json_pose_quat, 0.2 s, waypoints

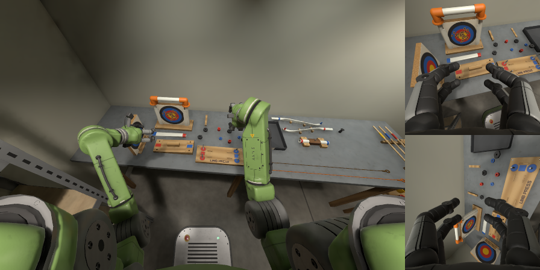R 580 -150 380, 68 0 -74, -74 0 -68, 45, tips 18 -31 147, 18 31 146, -18 31 146, -18 -31 146. L 531 270 330, 69 -23 -68, -31 -95 0, 48, tips 18 32 146, 18 -32 147, -18 -32 147, -18 32 147. Base. Head 0 52. Camera 111 1 841, 62 0 -78, 0 -100 0
{"right": {"position": [0.580, -0.150, 0.380], "rotation": [0.257, -0.659, 0.658, -0.257], "gripper": 0.045, "thumb": [0.018, -0.031, 0.147], "index": [0.018, 0.031, 0.146], "middle": [-0.018, 0.031, 0.146], "ring": [-0.018, -0.031, 0.146]}, "left": {"position": [0.531, 0.270, 0.330], "rotation": [0.062, 0.906, -0.143, 0.392], "gripper": 0.048, "thumb": [0.018, 0.032, 0.146], "index": [0.018, -0.032, 0.147], "middle": [-0.018, -0.032, 0.147], "ring": [-0.018, 0.032, 0.147]}, "base": [0.000, 0.000, 0.000], "head": [0.001, 0.899]}

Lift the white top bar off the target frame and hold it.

{"right": {"position": [0.576, -0.154, 0.382], "rotation": [0.256, -0.656, 0.662, -0.257], "ring": [-0.018, -0.031, 0.147]}, "left": {"position": [0.527, 0.267, 0.333], "rotation": [0.061, 0.906, -0.144, 0.394]}, "base": [0.016, 0.013, -0.007], "head": [0.002, 0.896]}
